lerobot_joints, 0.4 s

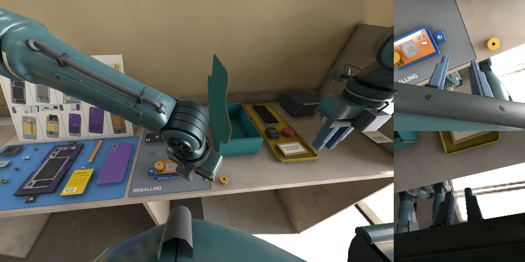R joints 114 82 -91 127 107 -106 48, 316 -336 955, -1 -1 -100, 0 -100 1, 20. L joints 121 9 -111 122 94 -60 75, 321 -32 868, 21 -11 -97, -58 -82 -3, 35. Torso joints 276. Base. Head -6 42. Camera 112 -8 1210, 74 -7 -67, -10 -99 0
{"right_j1.pos": 114.0, "right_j2.pos": 81.8, "right_j3.pos": -91.3, "right_j4.pos": 126.9, "right_j5.pos": 106.6, "right_j6.pos": -106.3, "right_j7.pos": 47.6, "right_grip.pos": 18, "left_j1.pos": 120.6, "left_j2.pos": 8.7, "left_j3.pos": -110.6, "left_j4.pos": 122.4, "left_j5.pos": 94.2, "left_j6.pos": -59.6, "left_j7.pos": 75.4, "left_grip.pos": 32, "t1.pos": 276.1, "forward.pos": 0.0, "left.pos": 0.0, "turn_left.pos": 0.0, "pan.pos": -5.7, "tilt.pos": 42.4}

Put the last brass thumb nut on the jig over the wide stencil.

{"right_j1.pos": 114.0, "right_j2.pos": 81.7, "right_j3.pos": -91.3, "right_j4.pos": 126.9, "right_j5.pos": 106.7, "right_j6.pos": -106.3, "right_j7.pos": 47.7, "right_grip.pos": 18, "left_j1.pos": 119.7, "left_j2.pos": -6.3, "left_j3.pos": -110.4, "left_j4.pos": 113.6, "left_j5.pos": 89.9, "left_j6.pos": -58.5, "left_j7.pos": 94.3, "left_grip.pos": 32, "t1.pos": 275.9, "forward.pos": -0.2, "left.pos": -0.1, "turn_left.pos": 0.0, "pan.pos": -5.8, "tilt.pos": 42.3}
